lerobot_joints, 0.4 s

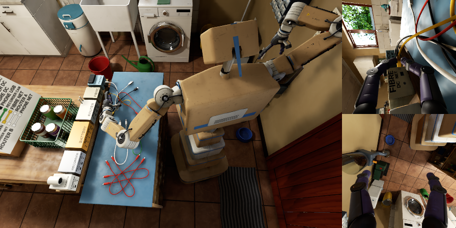R joints 10 131 7 129 -73 42 44, 227 -438 266, 0 0 -100, 0 100 0, 126, tips 0 -74 146, 0 74 147. L joints 138 133 -146 84 -14 28 52, 353 622 66, 97 -6 -22, -22 -5 -97, 5, tips 0 11 145, 0 -10 146. Torso joints 567. Base. Camera -453 344 1077, 47 -9 -88, -24 -97 -3
{"right_j1.pos": 10.4, "right_j2.pos": 131.2, "right_j3.pos": 6.5, "right_j4.pos": 129.3, "right_j5.pos": -73.2, "right_j6.pos": 41.8, "right_j7.pos": 44.5, "right_grip.pos": 100, "right_thumb_x.pos": 0.0, "right_thumb_y.pos": -74.4, "right_thumb_z.pos": 146.1, "right_index_x.pos": 0.0, "right_index_y.pos": 73.6, "right_index_z.pos": 146.7, "left_j1.pos": 138.3, "left_j2.pos": 132.7, "left_j3.pos": -146.0, "left_j4.pos": 84.2, "left_j5.pos": -14.4, "left_j6.pos": 27.7, "left_j7.pos": 51.7, "left_grip.pos": 4, "left_thumb_x.pos": 0.0, "left_thumb_y.pos": 11.4, "left_thumb_z.pos": 145.0, "left_index_x.pos": 0.0, "left_index_y.pos": -10.5, "left_index_z.pos": 145.5, "t1.pos": 567.5, "forward.pos": 0.0, "left.pos": 0.0, "turn_left.pos": 0.0}

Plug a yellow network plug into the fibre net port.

{"right_j1.pos": 10.4, "right_j2.pos": 131.3, "right_j3.pos": 6.6, "right_j4.pos": 129.2, "right_j5.pos": -73.3, "right_j6.pos": 41.8, "right_j7.pos": 44.5, "right_grip.pos": 100, "right_thumb_x.pos": 0.0, "right_thumb_y.pos": -74.4, "right_thumb_z.pos": 146.1, "right_index_x.pos": 0.0, "right_index_y.pos": 73.6, "right_index_z.pos": 146.8, "left_j1.pos": 147.9, "left_j2.pos": 136.7, "left_j3.pos": -146.5, "left_j4.pos": 74.7, "left_j5.pos": -20.5, "left_j6.pos": 34.9, "left_j7.pos": 44.4, "left_grip.pos": 0, "left_thumb_x.pos": 0.0, "left_thumb_y.pos": 2.4, "left_thumb_z.pos": 142.1, "left_index_x.pos": 0.0, "left_index_y.pos": 5.5, "left_index_z.pos": 138.5, "t1.pos": 567.1, "forward.pos": 0.0, "left.pos": 0.0, "turn_left.pos": 0.0}
